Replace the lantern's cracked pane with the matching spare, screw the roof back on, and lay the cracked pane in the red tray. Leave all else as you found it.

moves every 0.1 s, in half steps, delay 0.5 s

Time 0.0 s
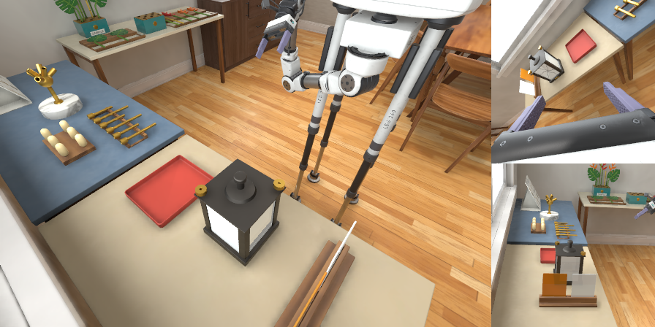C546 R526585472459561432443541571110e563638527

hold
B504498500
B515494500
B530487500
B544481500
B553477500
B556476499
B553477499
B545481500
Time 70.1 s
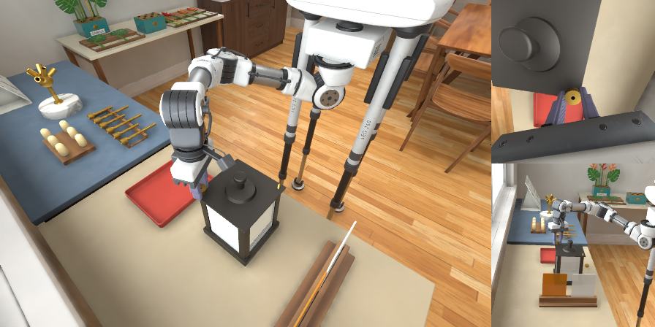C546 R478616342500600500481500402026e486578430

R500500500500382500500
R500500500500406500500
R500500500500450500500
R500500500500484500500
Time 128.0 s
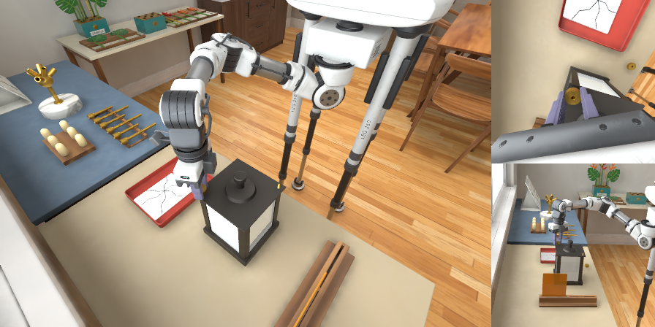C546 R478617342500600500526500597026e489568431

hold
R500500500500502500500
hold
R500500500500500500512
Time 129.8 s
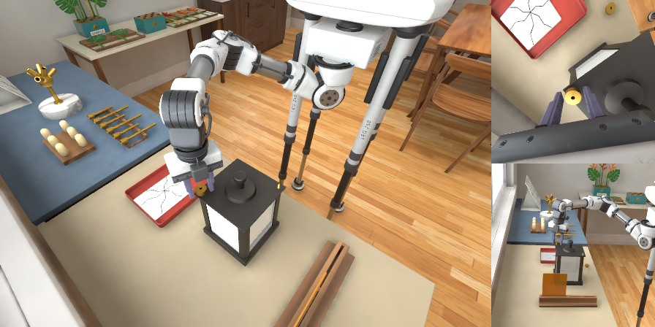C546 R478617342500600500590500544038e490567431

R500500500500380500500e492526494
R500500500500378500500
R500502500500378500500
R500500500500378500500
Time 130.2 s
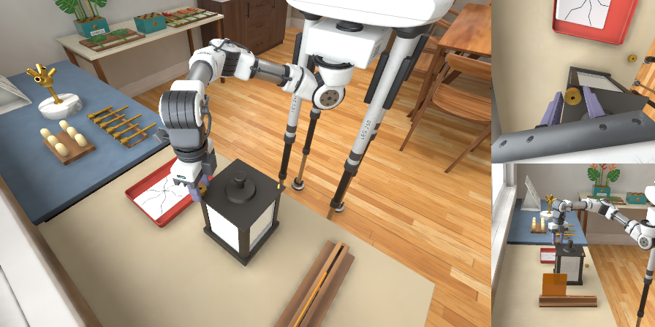C546 R478617342500600500518500598038e488572431

R502500501500380500500e500498503
R500500500500380500500
R500498500500380500500
R501502498498378499500e500500500
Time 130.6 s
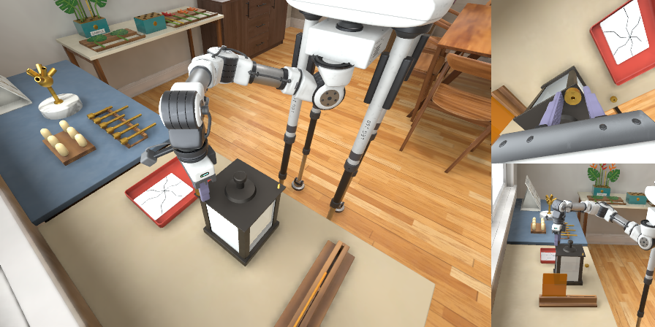C546 R478617342500600500439500579038e486577430

R500500500498378499500e503486502
R499498502500378500500
R500500500500380500500
R500502500500380500500e500498500
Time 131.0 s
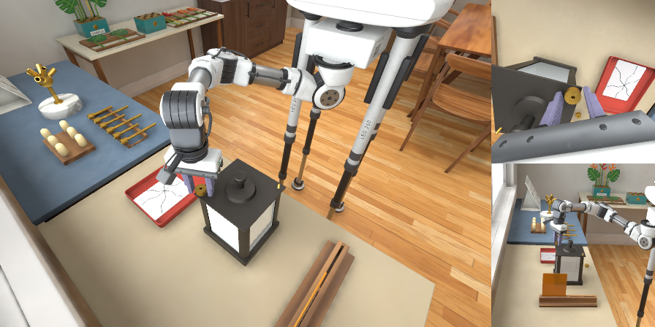C546 R478617342500600501400500509038e486578430

R500500500500378500500
R500498500500378500500
R501502498500378500500
R498502499500380500500e503490502
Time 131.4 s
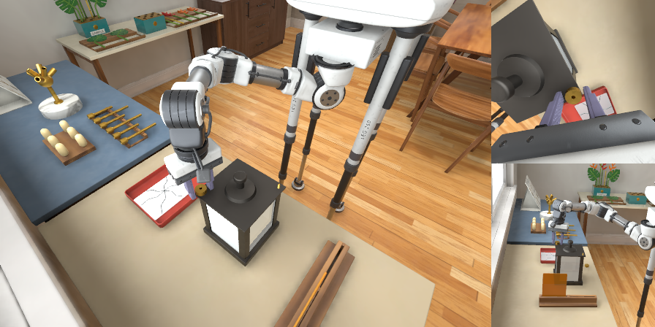C546 R478617342500600500427500432038e486577430

R500500500500380500500
R499498502500380500500
R500500500501378498500
R500500500500386500462
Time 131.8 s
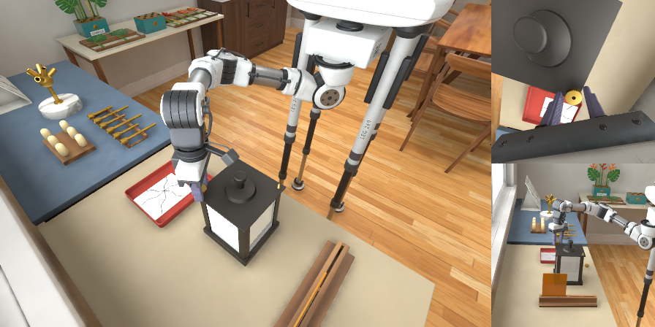C546 R478617342500600500500500400038e486579430

R502500501500424500500
R500500500500468500500
hold
R500500500
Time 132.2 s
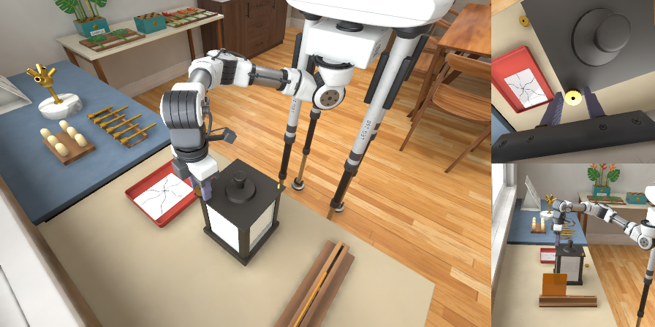C546 R478617342500600500574500433038e486579430

hold
R500500500500508500500
R500500500500550500500
R500500500500596500500
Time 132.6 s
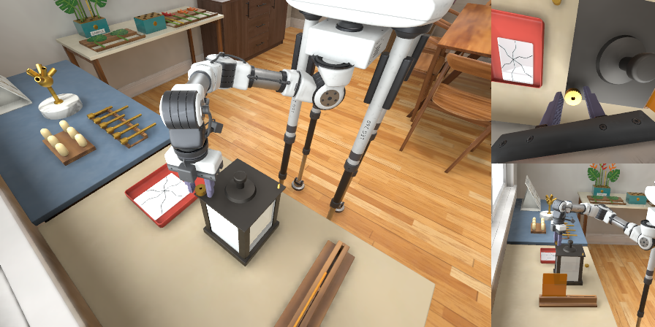C546 R478617342500600500596500471036e485581429

R500500500500624500500e507474508
R500500500500630500500
R500500500500630500500
R500500500500630500500
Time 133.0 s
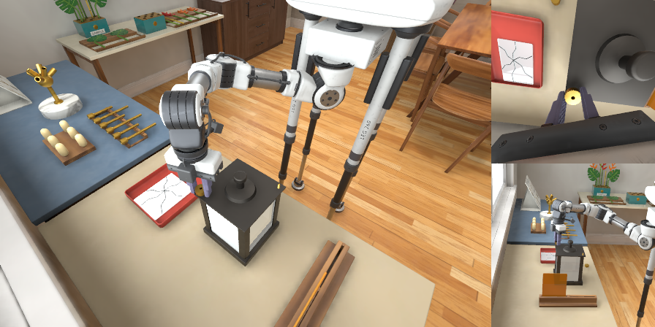C546 R478617342500600500594500467026e485581429

R500500500500630500500
R500500500500630500500
R500500500500630500500
R500500500500630500500
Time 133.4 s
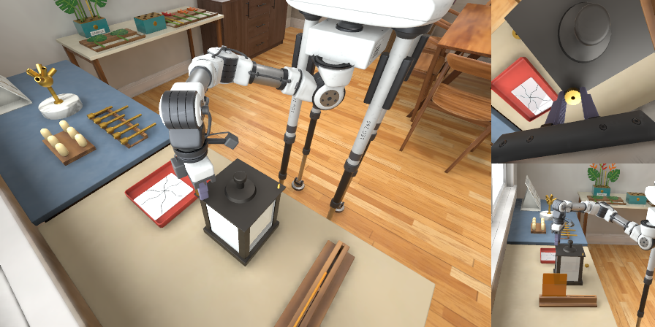C546 R478617342500600500539500408026e486577430

R500500500500632500500
R500500500500632500500e503490500
R500500500500630500500
R500500500500630500500e496508499
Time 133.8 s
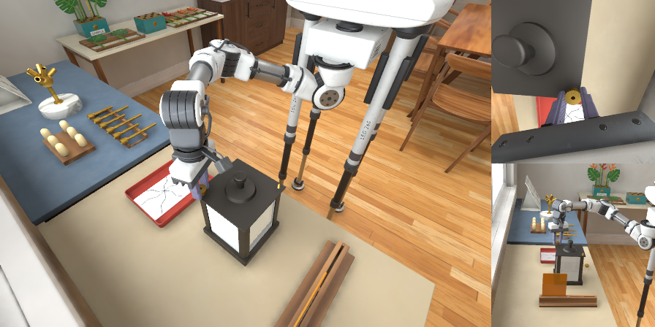C546 R478617342500600500453500412026e488572431

R500500500500630500500
R500500500500630500500e500500500
R500500500500630500500e500502500
R500500500500632500500
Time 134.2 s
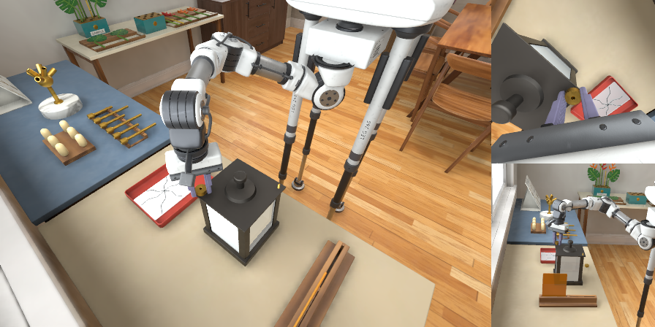C546 R478617342500600500402500482026e489568431

R500500500500632500500e500502500
R500500500500632500500e500502500
R500500500500630500500e497506500
R500500500500630500500e499504502
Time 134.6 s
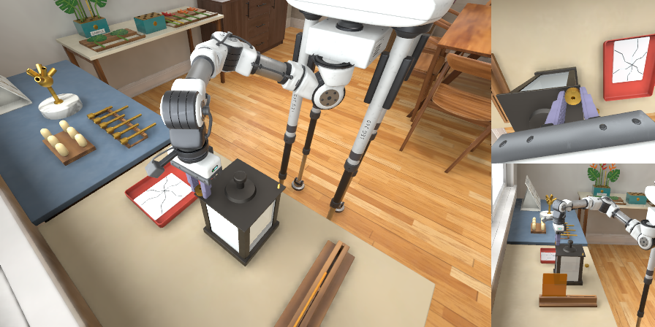C546 R478617342500600500424500565026e489568431

R500500500500630500500
R500500500500630500500e506488502
R500500500500630500500e500498503
R500500500500622500500
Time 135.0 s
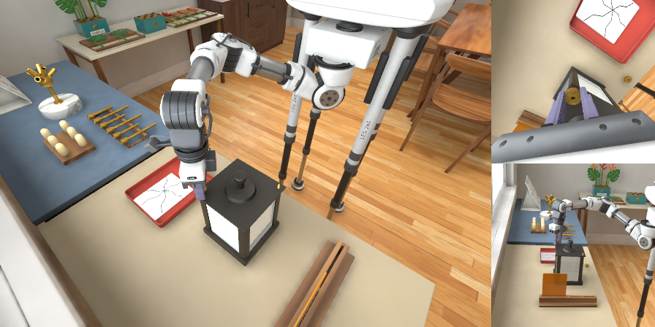C546 R478617342500600500503500600026e489568431

R500500500500582500500
R500500500500536500500
hold
hold
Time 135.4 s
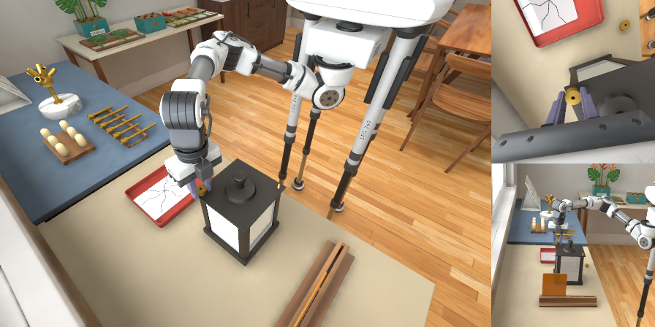C546 R478617342500600500580500561026e490567431

R500500500500500500512
hold
hold
hold
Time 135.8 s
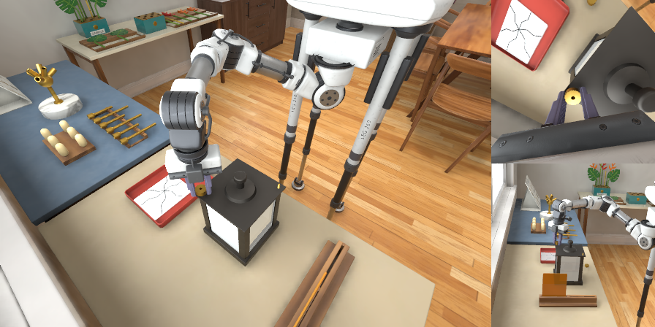C546 R478617342500600500599500517026e490566431

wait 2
R500500500500492500500
R500500500500454500500
R500500500500410500500
R500500500500384500500
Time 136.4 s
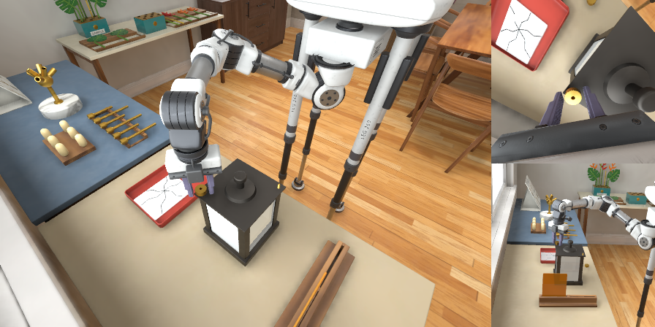C546 R478617342500600500599500517038e490566431

R500500500500380500500e488534498
R500500500500380500500
R500500500500378500500
R500500500500378500500
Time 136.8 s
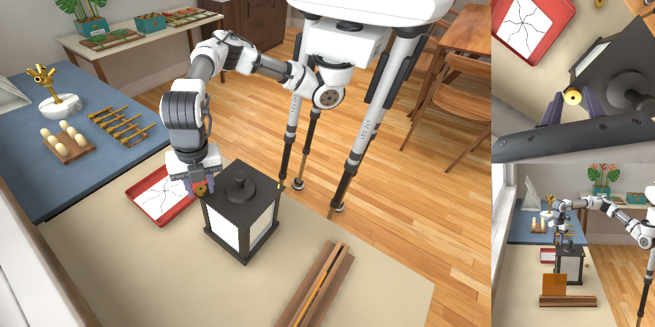C546 R478617342500600500596500528038e490567431

R502502501500378500500
R500500500500380500500
R500500500500380500500
R500500500500378500500
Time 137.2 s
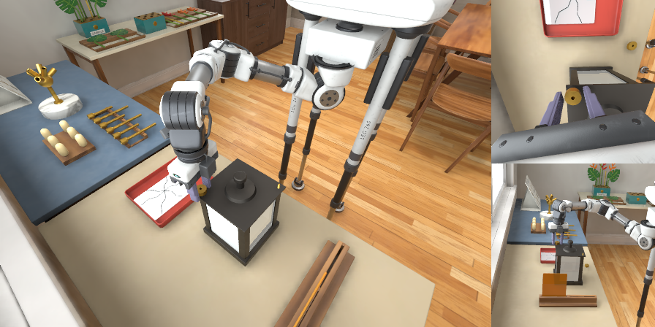C546 R478617342500600500537500593038e488573431

R500500500500378500500e500498500
R500500500500378500500
R500498500500380500500
R500502500500378500500e500500500
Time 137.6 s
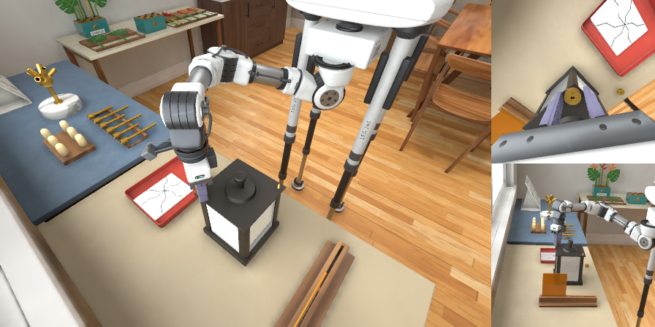C546 R478617342500600500457500590038e486577430

R498500499500378500500e503490502
R500498500500380500500
R502500501501380498500
R500502500500378500500e499502502
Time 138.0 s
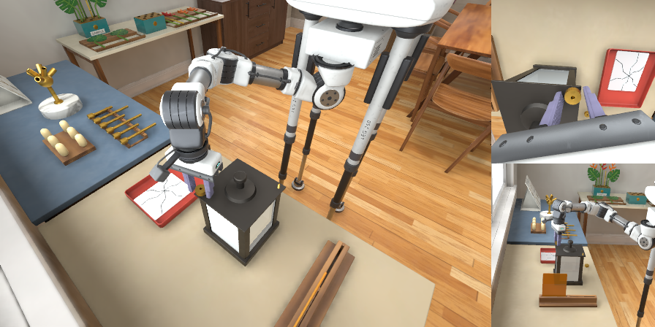C546 R478617342500600500404500528038e486578430

R500500500500378500500e502490504
R500498500500380500500
R500500500501380498500
R500502500500378500500e500500503
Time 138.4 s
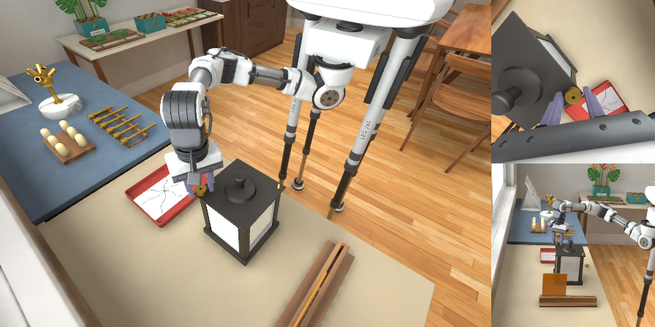C546 R478617342500600500414500448038e486578430

R500500500500378500500e503490502
R500498500500378500500
R500502500501378498500
R500502500500380500500
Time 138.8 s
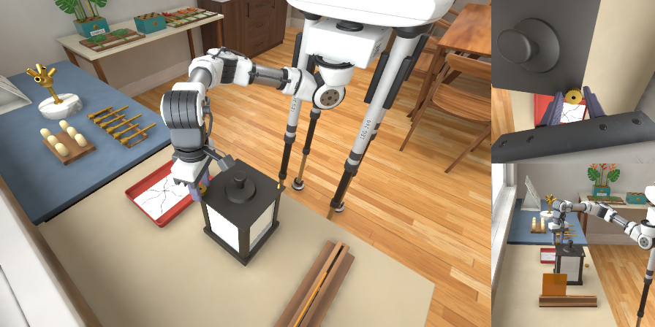C546 R478617342500600500480500402038e486578430

R500500500500388500462
R500500500500424500500
hold
R500500500
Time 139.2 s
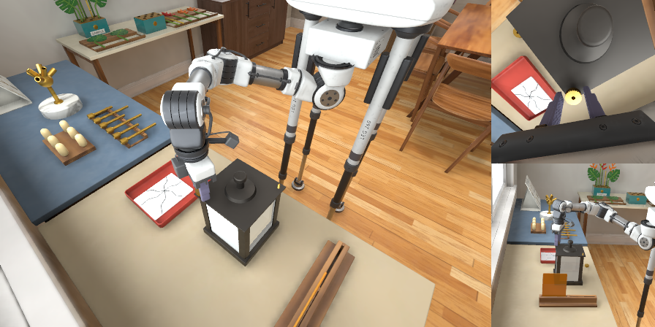C546 R478617342500600500560500420038e486578430

hold
hold
R500498500500508500500
R500498500500550500500
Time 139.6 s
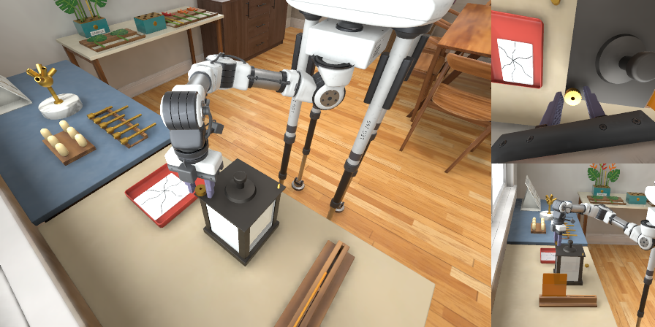C546 R478617342500600500596500471038e485582429

R500498500500596500500
R500498500500624500500
R500498500500630500500
R500498500500630500500
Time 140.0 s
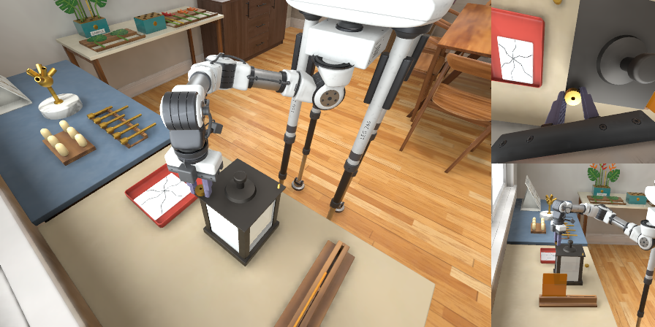C546 R478617342500600500596500472027e485582429

R500498500500630500500
R500498500500630500500
R500498500500630500500
R500498500500630500500
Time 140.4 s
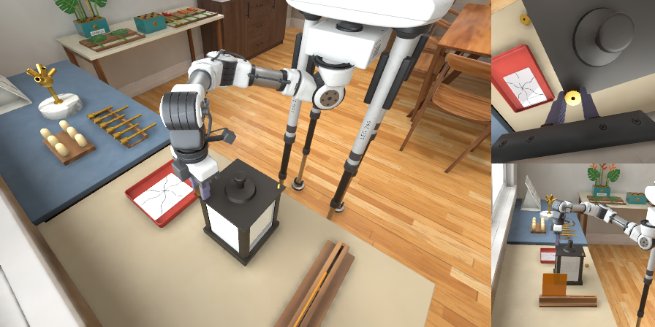C546 R478617342500600500560500420027e486580430

R500498500500632500500
R499498502500632500500e513462503
R499498502502630501500e512470502
R499498502502630501500e503492500
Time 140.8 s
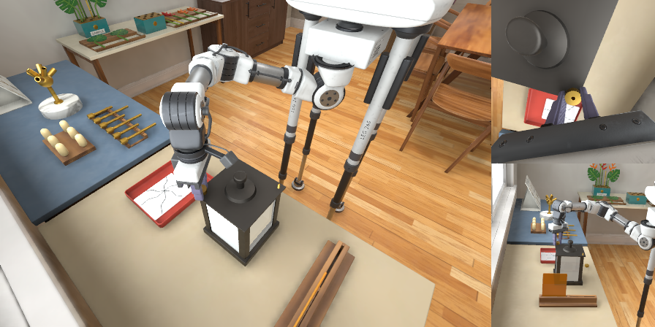C546 R478617342500600500475500403027e487575431

R500498500500630500500
R500498500500632500500e497506500
R500498500500632500500
R500498500500630500500e500500500
